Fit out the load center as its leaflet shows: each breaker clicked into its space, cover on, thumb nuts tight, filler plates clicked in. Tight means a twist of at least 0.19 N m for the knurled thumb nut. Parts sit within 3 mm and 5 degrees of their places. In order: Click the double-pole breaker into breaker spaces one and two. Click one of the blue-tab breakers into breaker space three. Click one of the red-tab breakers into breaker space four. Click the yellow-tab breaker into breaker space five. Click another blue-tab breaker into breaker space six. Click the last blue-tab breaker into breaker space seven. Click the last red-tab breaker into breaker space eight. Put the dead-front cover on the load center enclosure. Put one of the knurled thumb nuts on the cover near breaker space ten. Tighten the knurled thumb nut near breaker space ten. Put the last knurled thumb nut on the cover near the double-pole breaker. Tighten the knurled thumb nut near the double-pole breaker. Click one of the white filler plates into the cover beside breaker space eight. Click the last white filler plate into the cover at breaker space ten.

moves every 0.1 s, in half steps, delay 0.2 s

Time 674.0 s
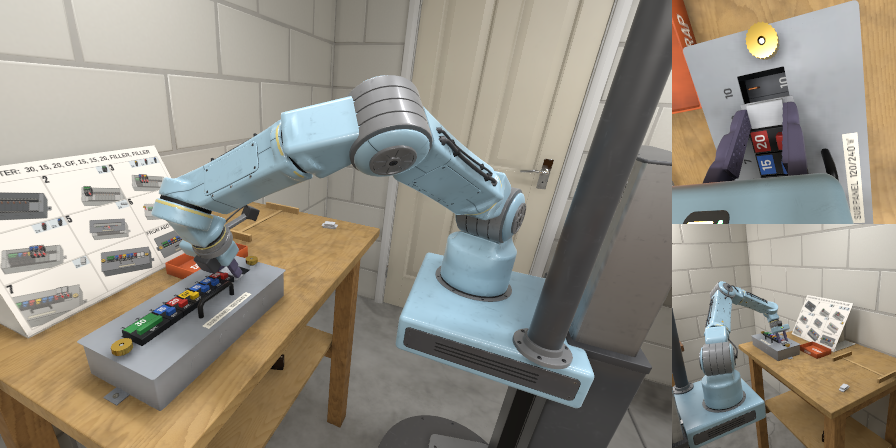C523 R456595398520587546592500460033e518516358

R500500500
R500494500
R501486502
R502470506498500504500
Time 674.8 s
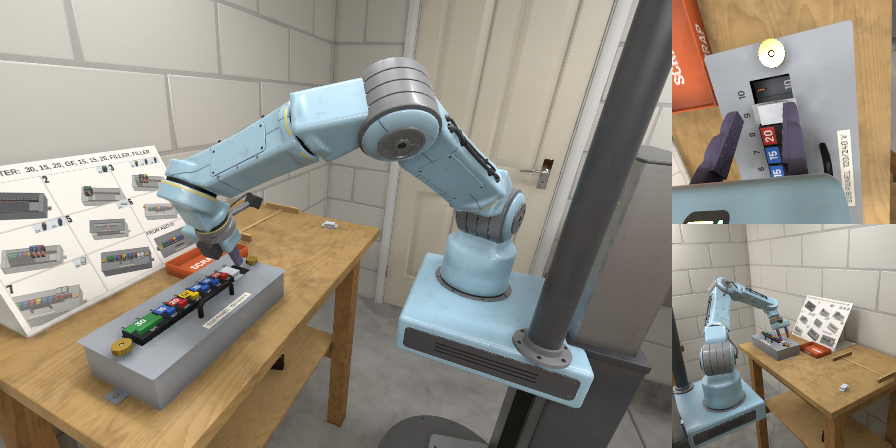C523 R457587401513589543592505462042e523508359

R514450574479486545500e558400556
R515452575480486547500
R513452575483486547500
R511458566483486542500
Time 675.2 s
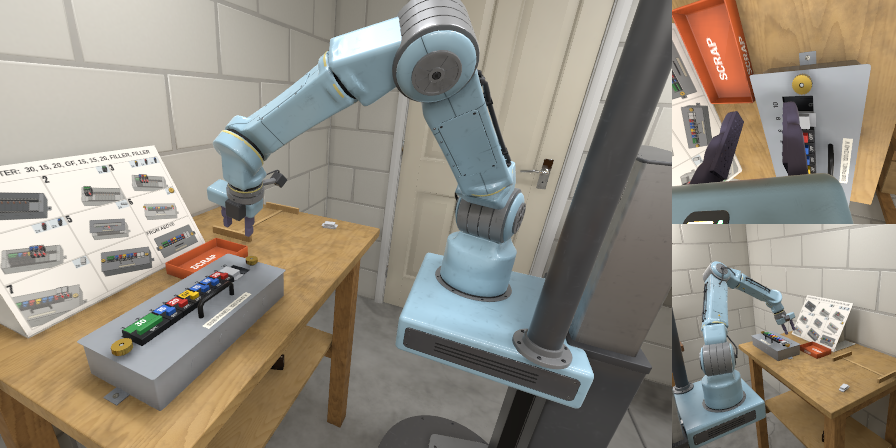C523 R460575416480594529590529469042e535487372

R509468553489490533500
R508476539495494521500
R506482528496494515500
R506484532495494516500
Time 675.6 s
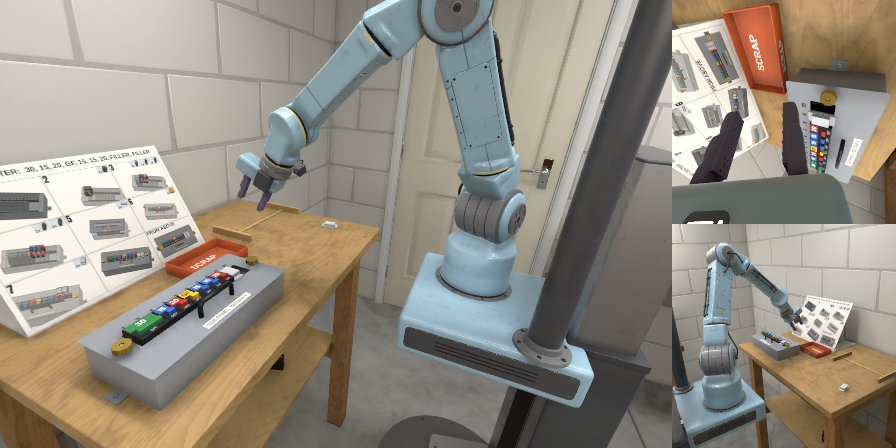C523 R462568428456588519583547472042e543472393

R508484534495496516500
R508482531498496514500
R511486532500496510500
R510490535500498507500
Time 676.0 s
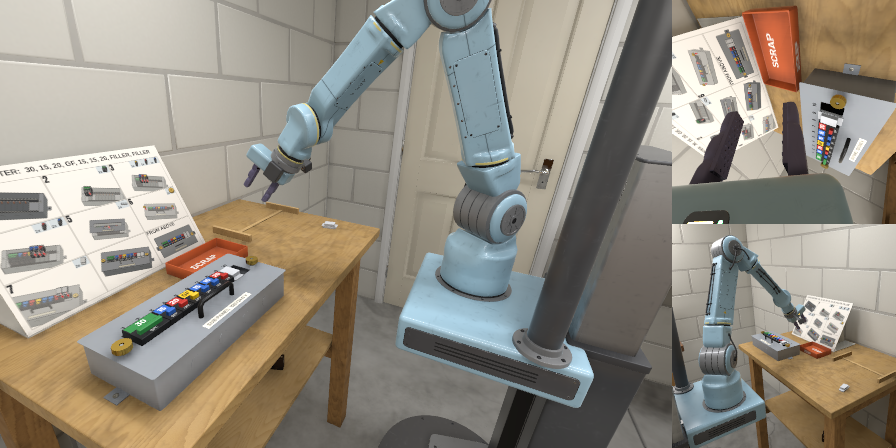C523 R463565435446583514579556473042e548467408

R509494533502498506500
R509494533504498505500
R512494533502498503500
R514494537502498503500
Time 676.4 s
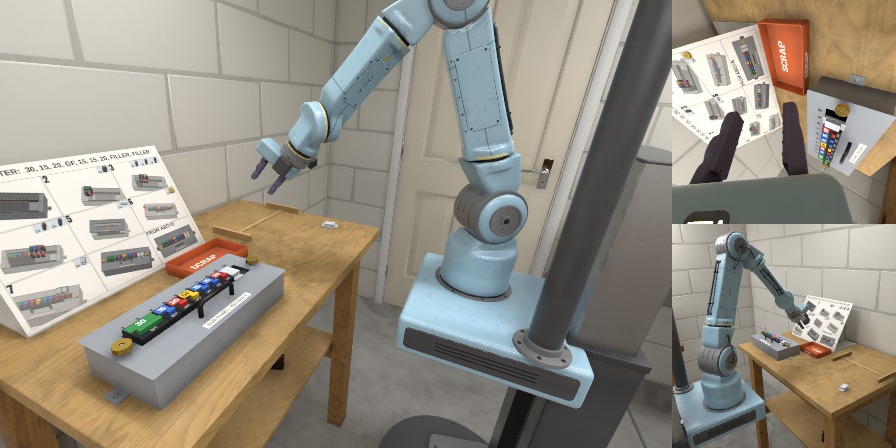C523 R466563442442580515576560476042e552465418

R524494567508498501500
R538498599516498495500
R546508610520500490500
R551518607521502485500
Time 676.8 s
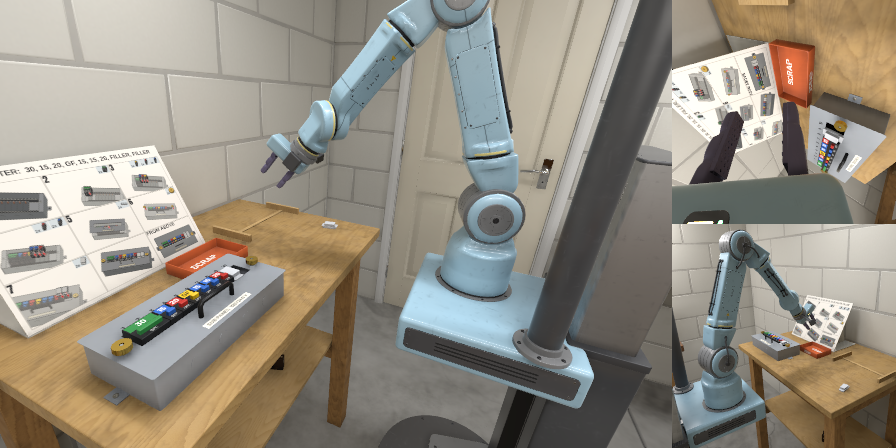C523 R471562456442579519577561481042e556464427

R552532595519502479500
R552544581517502473500
R555556576516504468500
R559562571516506464500
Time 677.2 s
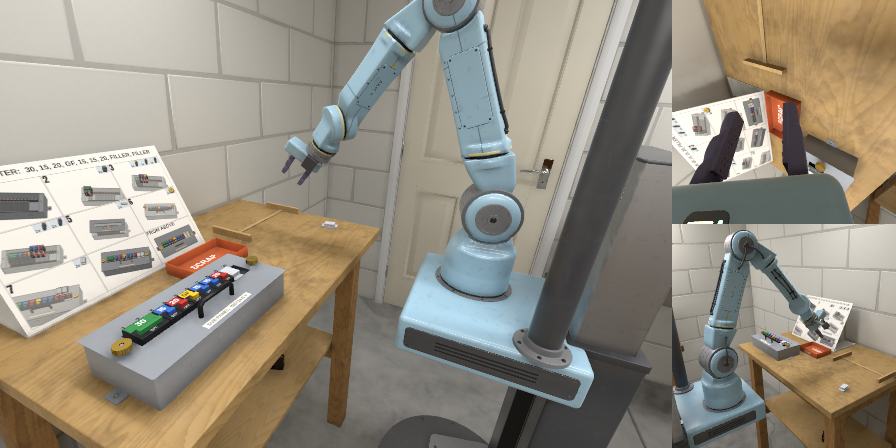C523 R482568477454583531585551488042e551466429

R562566571516506461500
R562568571516504461500
R558568569514504462500
R557570565514506465500
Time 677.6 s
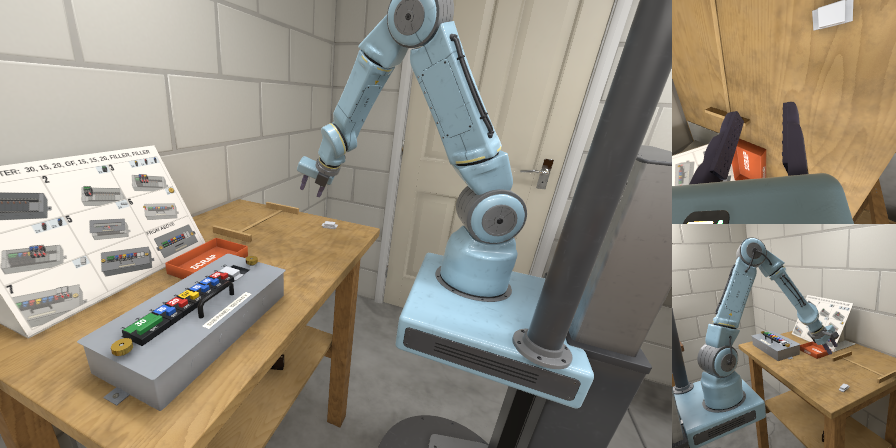C523 R495582493479588542596528490042e535474427

R548568556512504469500
R541560547510504473500
R530544535509502481500
R517528520506500488500
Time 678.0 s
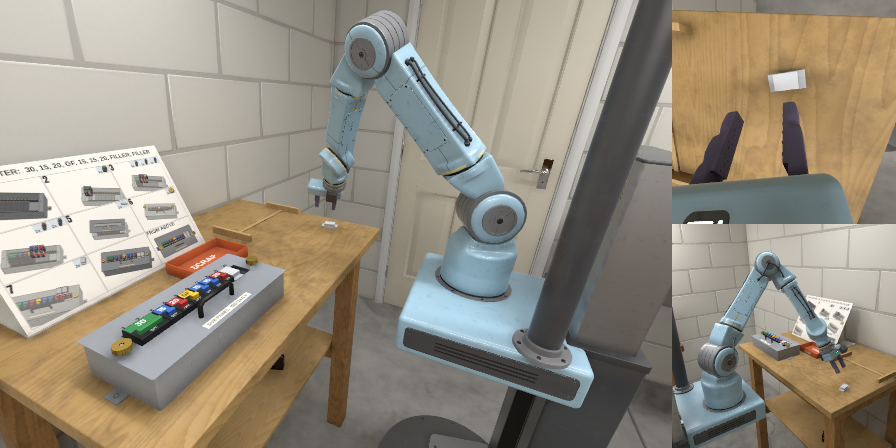C523 R506596506501586550599505488042e517488430

R510514510
R502506503
hold
hold
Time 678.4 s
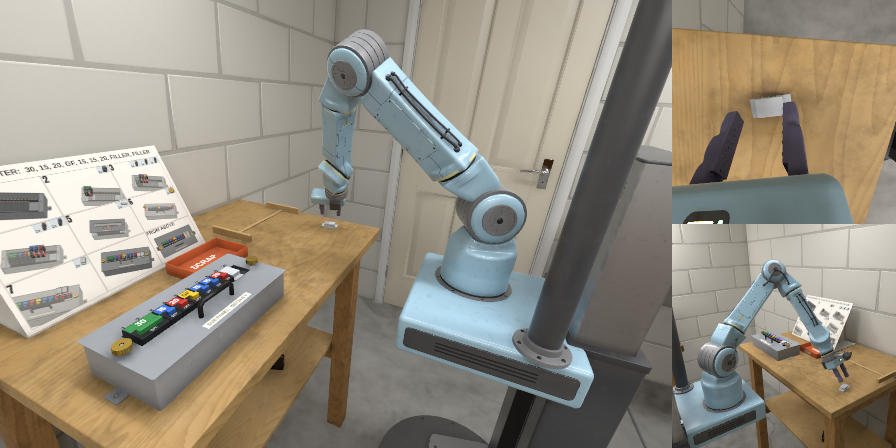C523 R508600509506585553599500488042e512493430

R500504500500502500500
R500512500500504500500
R497522500500504500500
R496530501500504500500
R497532502500504500500
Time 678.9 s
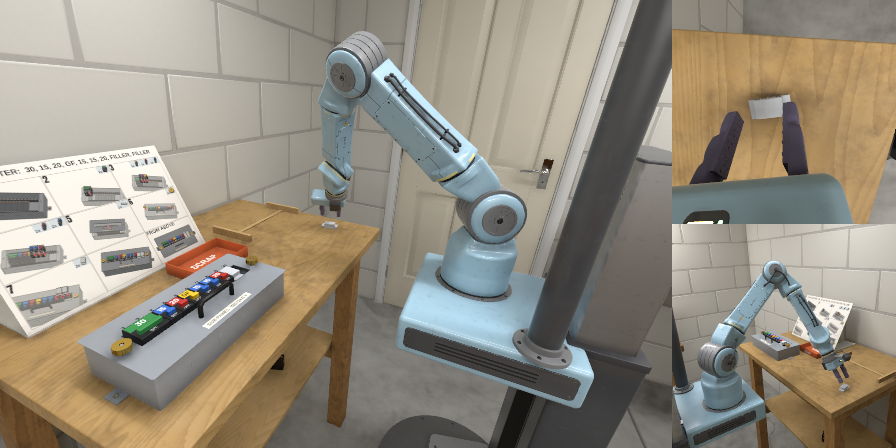C523 R508602509507585553599500486042e510495431

R498528501
R500520500500502500500
R499510498500500500460
R497504500500500500460
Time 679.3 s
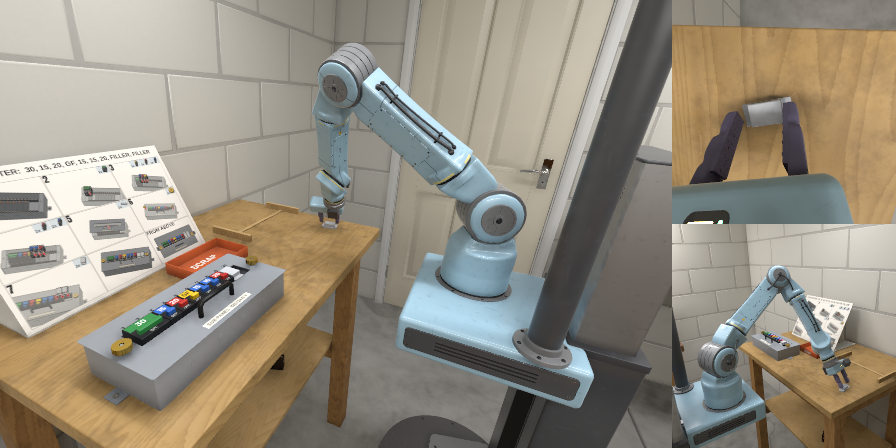C523 R508608509508585552599500484042e507500433

R496502501500500500460
R496500501500500500465
hold
hold
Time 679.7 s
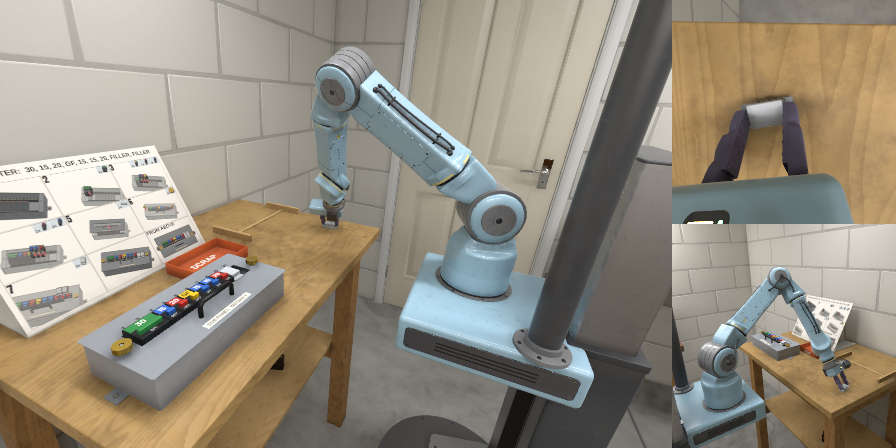C523 R507609509508585552599500484033e506501433

hold
hold
R500492500
R500482500
R502464499
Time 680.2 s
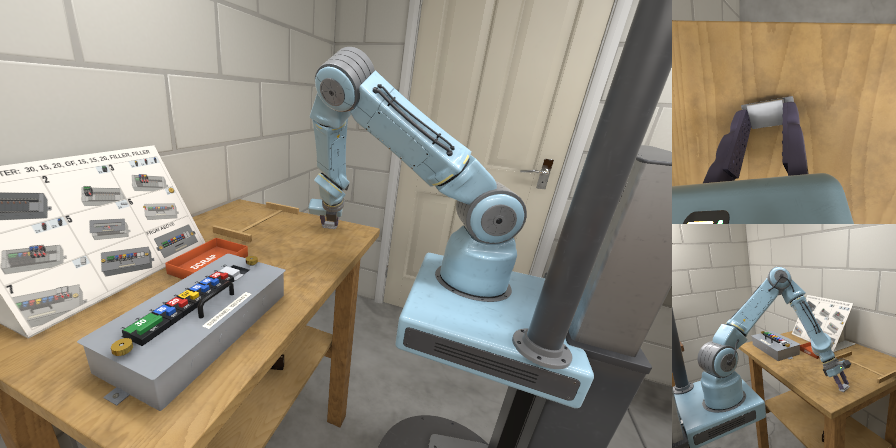C523 R507609509508585552599500484033e507500432

R500448500
R500434500
R498428497
R491432481
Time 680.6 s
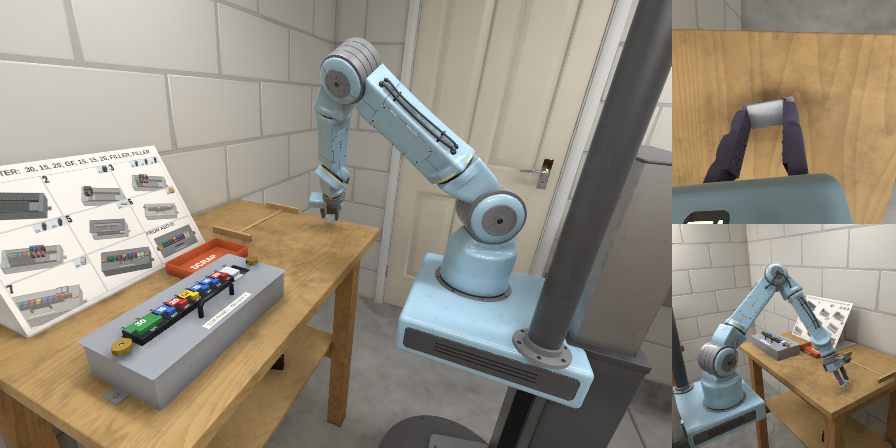C523 R507600509508585552599500484033e512493428

R483444463500502497500
R472458441500506497500e503496416
R461470420500508500500e497506401
R454486403500506500500
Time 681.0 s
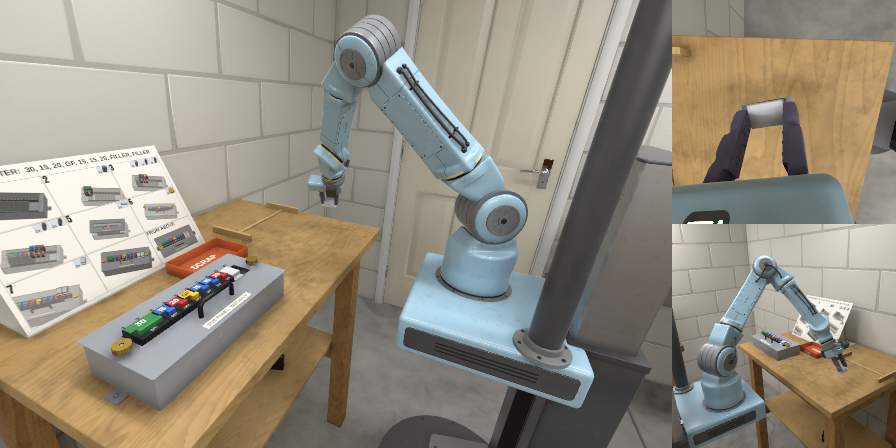C523 R504587503509585552599500483033e516488415

R451494395500506500500
R447500390502508499500
R447500390502508499500e504532398
R447502387499508498500e509534404
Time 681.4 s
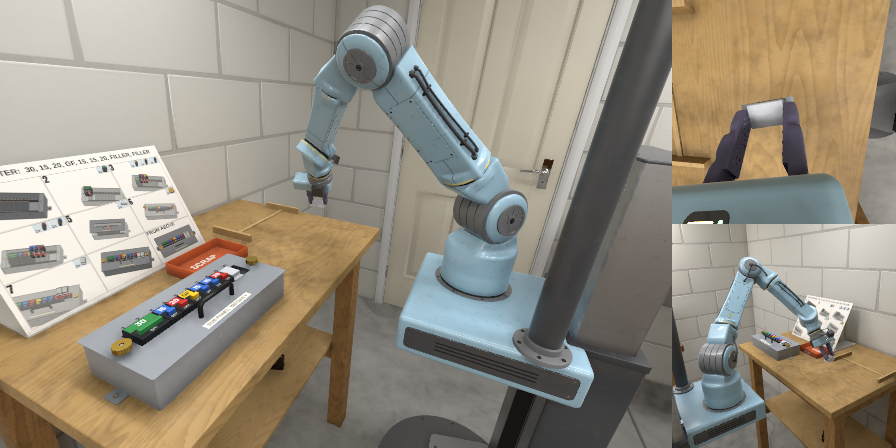C523 R495583482511585552598500478033e517492393

R449502389499508498500e512532415
R447502390500508500500e513532423
R447502390500508500500e514532431
R449500389500508500500e514534438
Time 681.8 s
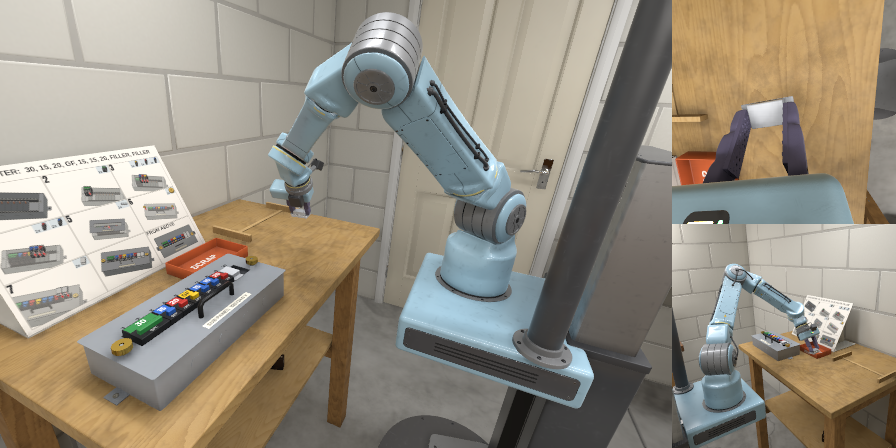C523 R483584457515585551596500472033e519499374

R449500389500508500500e512534445
R446500389500508500500e509534451
R447502390498508501500e505536459
R451506395498508501500e501538467
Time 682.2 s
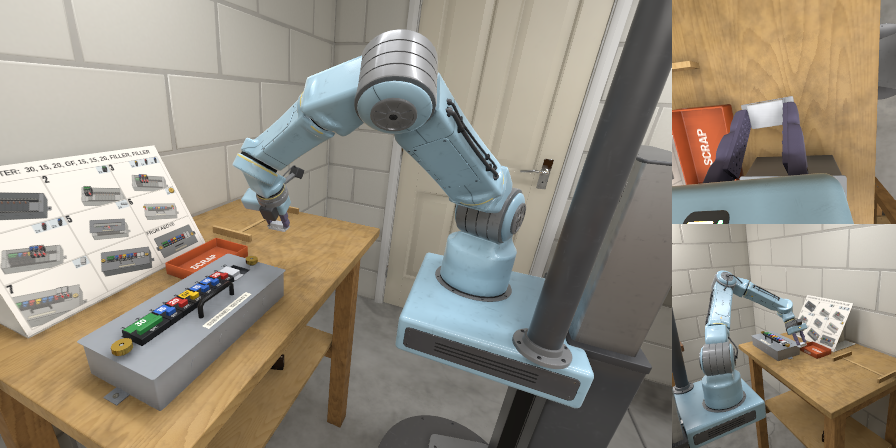C523 R472584433518584551594500467033e522506362

R455510404499508498500e496538474
R462514421499506498500e491534481
R472518441500504500500e491530487
R481516464e494522492
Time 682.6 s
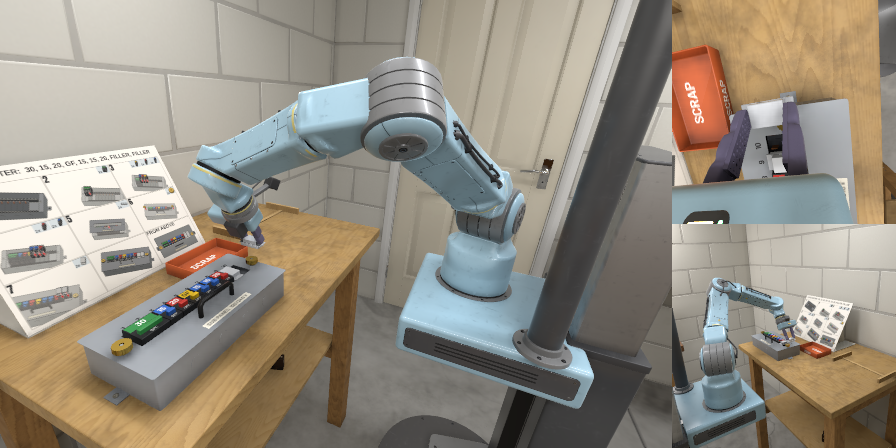C523 R462585411521585549592500461033e522514355

R490510480
R497504492
R499502498
hold
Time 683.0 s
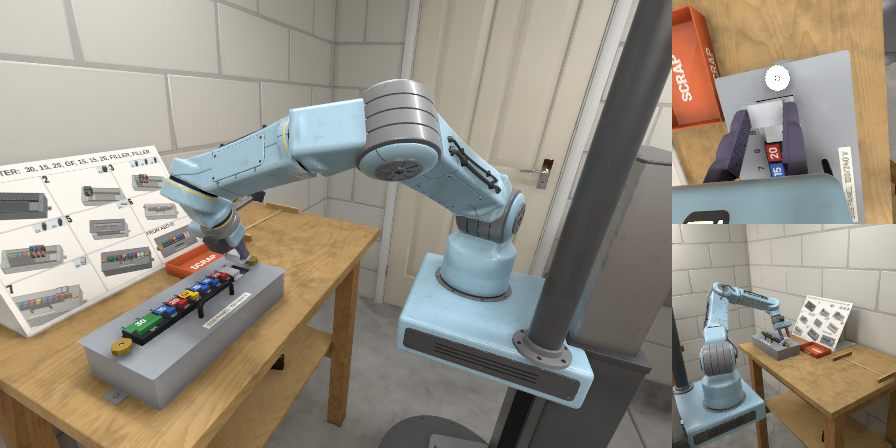C523 R459588404521585549592500460033e521517354

hold
R500502500
R500506500
R500514500500502500500
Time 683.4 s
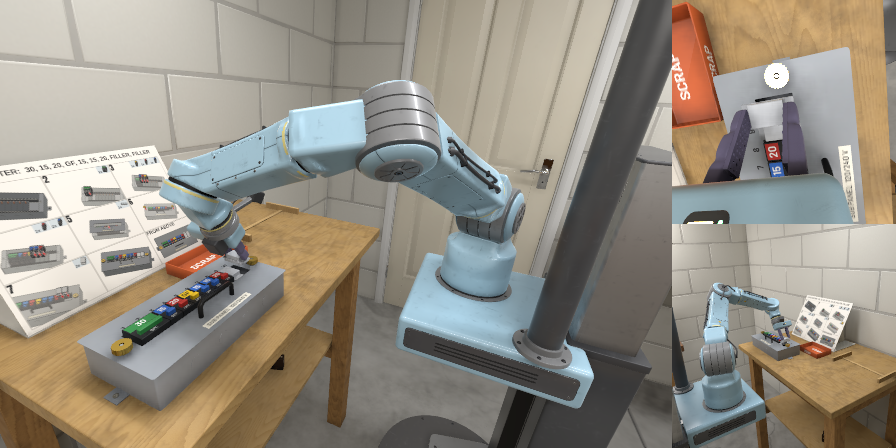C523 R458588404521585549592500460033e521517354

R498518501
R498520501
R500520500
R502520499
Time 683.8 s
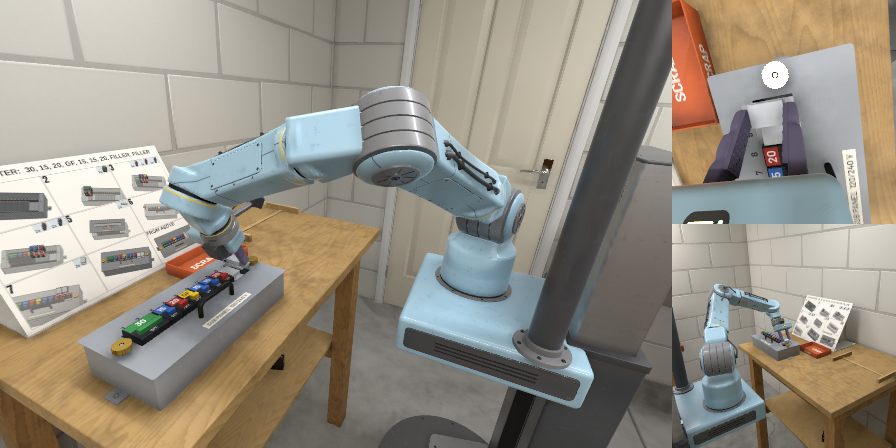C523 R458592404522585549591500459033e520519354

R500518500
R500516500
R498516501
R498514501
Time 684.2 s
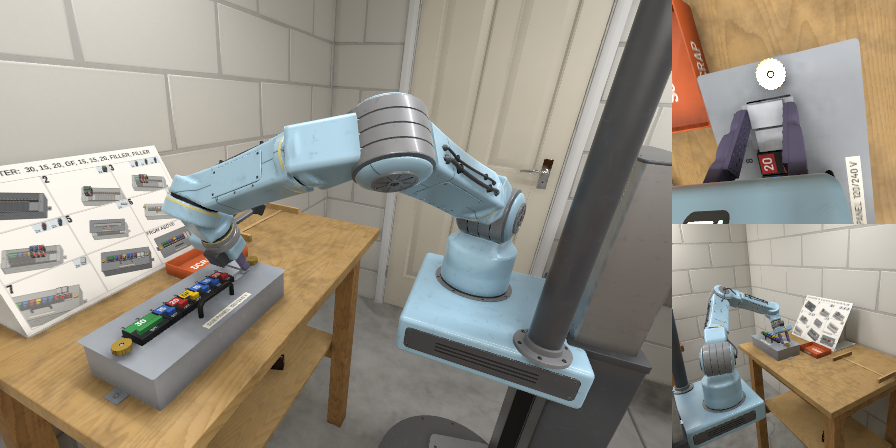C523 R459595404522585549591500459033e519521353

hold
hold
R497510502
R497508502
R497506502
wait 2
R498504501500500500514
R498502501500500500506
R500500500
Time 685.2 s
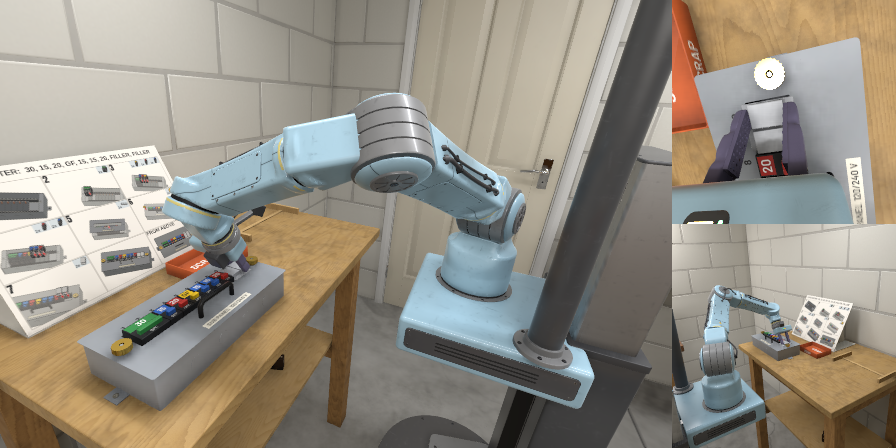C523 R459595404522585549591500459033e519521354

R500498500
R500492500e504500495
R500482500
R499470498500498503500
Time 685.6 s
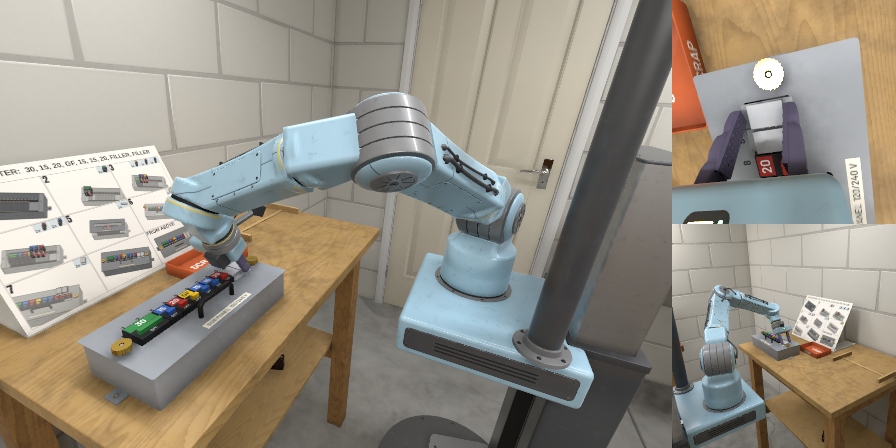C523 R459595404522585548591500459039e520521353

R499462498495498506533
R500456497489498513500
R501456494484496522500
R501458487478494531500e548434507
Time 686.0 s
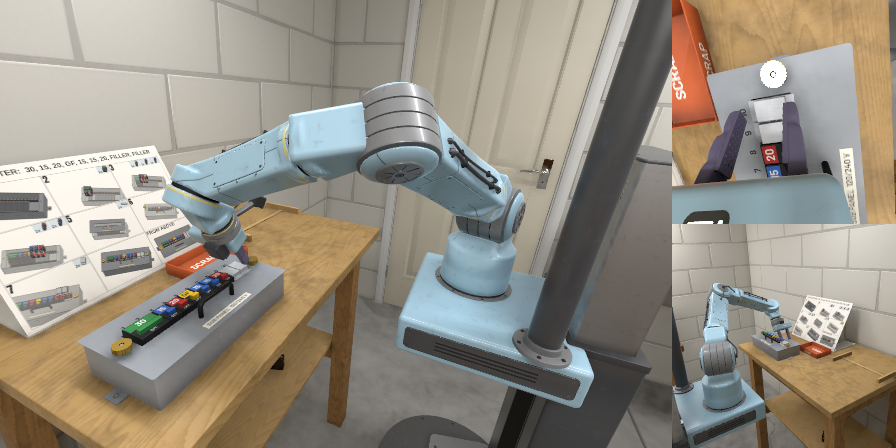C523 R459588403518587547592502460042e523514354

R501462484473494537500
R499464486472494540500
R501462487471494541500
R501462484471492541500
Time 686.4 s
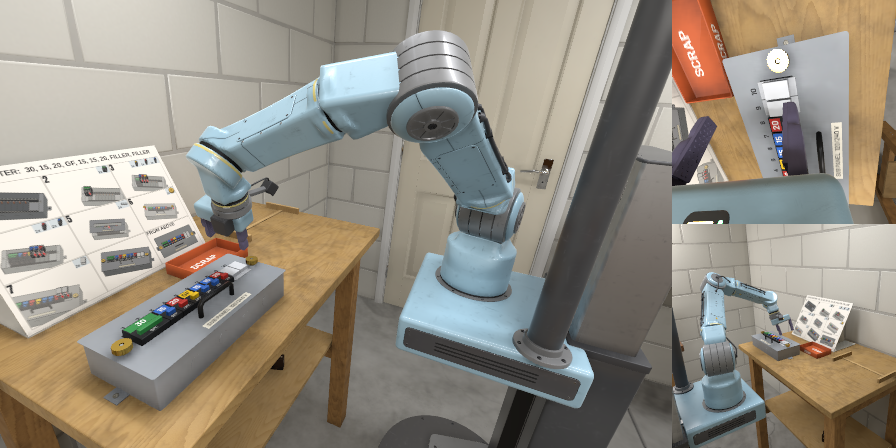C523 R459579401495595531591517462072e534498358

R501460484471492541500e555420559
R500460483471492541500
R498462484472494540500
R500466490478496534500
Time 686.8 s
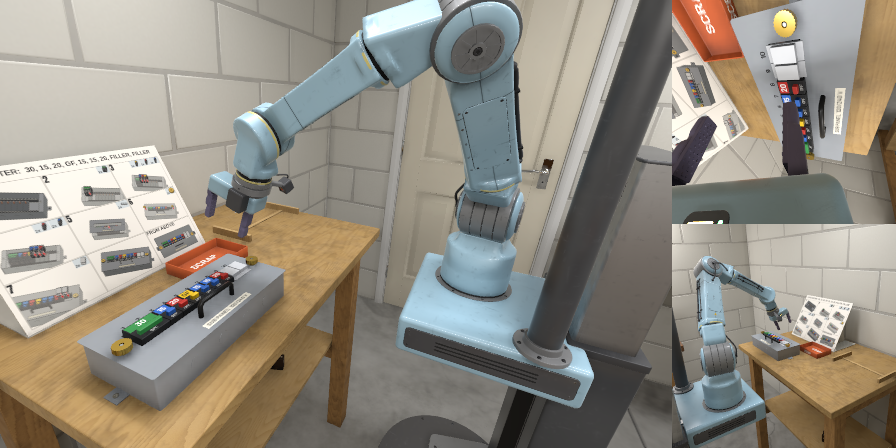C523 R459571397464593508585536461072e545480372

R501470492481496529500
R500476490487496522500
R499482496490498517500
R500490497493498510500
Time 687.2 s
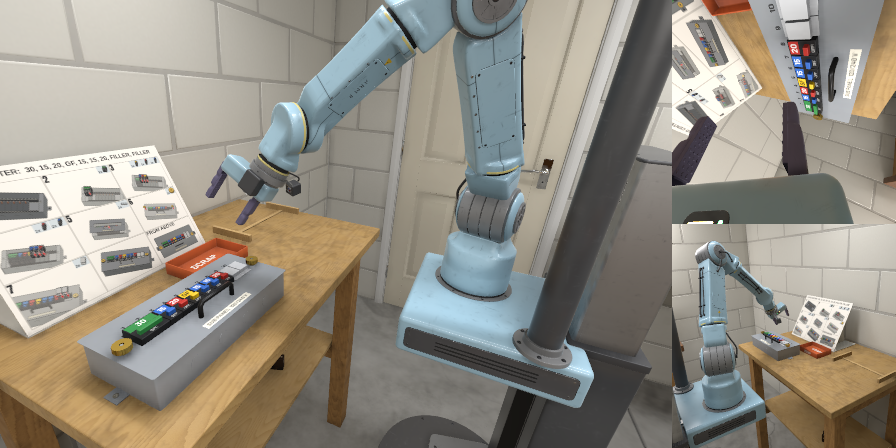C523 R459564395443582493576549457072e551469391

hold
hold
R500500497
hold
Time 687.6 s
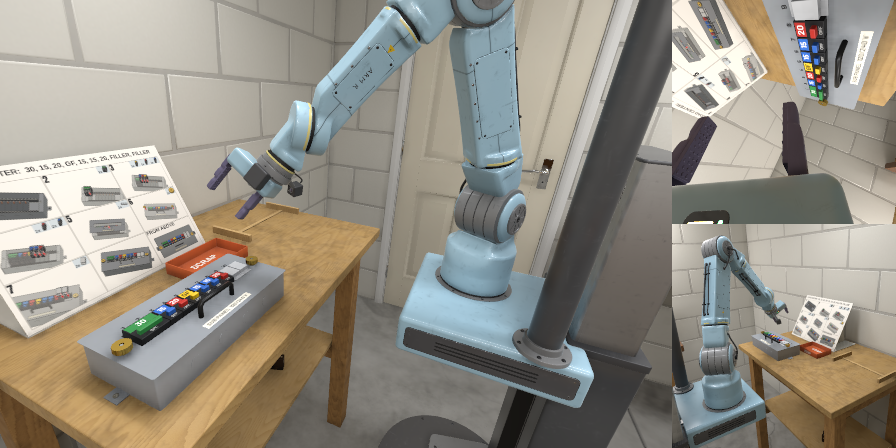C523 R459562395438578489573552456072e552468397

hold
hold
hold
hold
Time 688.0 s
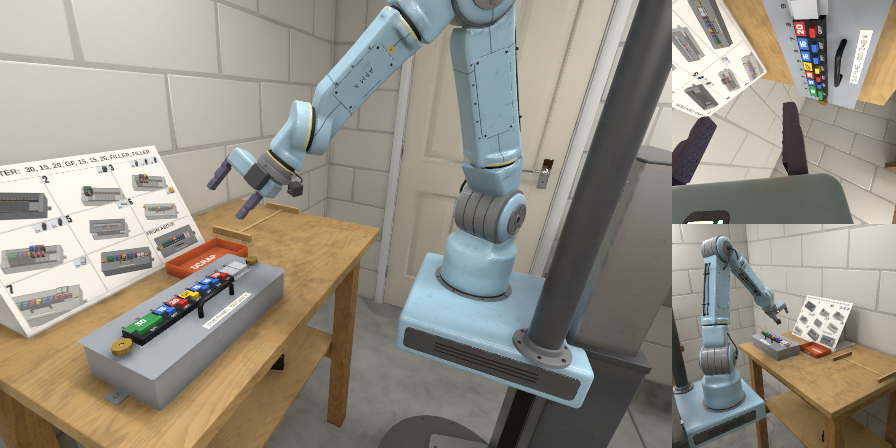C523 R459562394438578489573552456072e552468397

hold
hold
hold
hold
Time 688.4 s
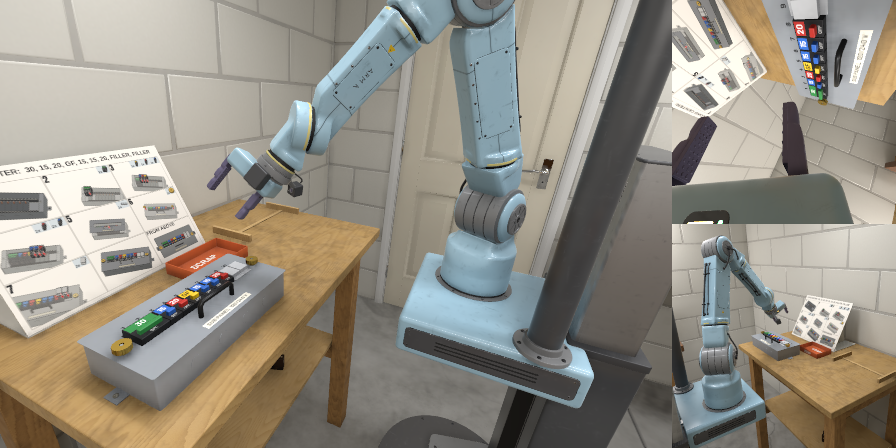C523 R459562394438578489573552456072e552468397

hold
hold
hold
hold
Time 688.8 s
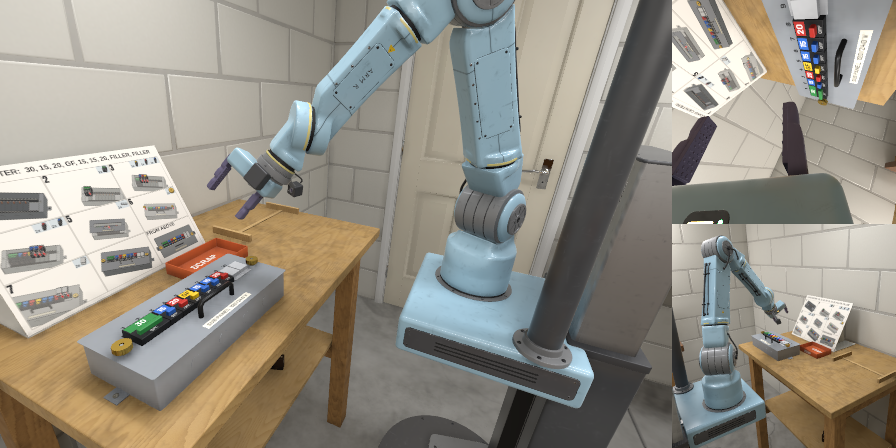C523 R459562394438578489573552456072e552468397

done
